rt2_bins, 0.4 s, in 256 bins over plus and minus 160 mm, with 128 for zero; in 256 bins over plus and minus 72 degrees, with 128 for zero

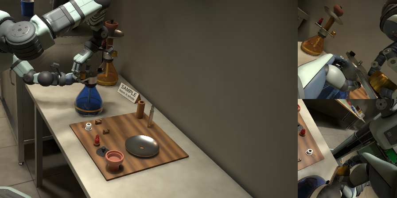R 406 -225 203, 0 0 -100, -94 35 0, 25, tips 13 18 105, 20 56 106, 5 56 105, -8 36 46. L 468 -235 155, -1 -100 0, -100 1 -1, 50, tips 14 -6 104, 19 -69 105, 3 -69 105, -10 -66 102. Base. Camera -751 -937 834, 84 28 -46, 39 -91 15

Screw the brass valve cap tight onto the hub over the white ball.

0 128 128 127 128 128 126 159 128 125 128 128 131 128 128 131 128 128 128 128 128 128 128 128 128 128 144 128 128 128 128 128 128 128 128 128 128 128 128 128 128 128
